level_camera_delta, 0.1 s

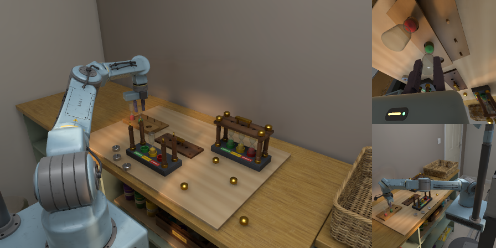R -208 510 1171, -1 100 0, 88 1 48, 23. Base. Camera 614, 0 45 89, 100 1 0

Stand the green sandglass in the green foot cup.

R500500500500500500494 B500500500
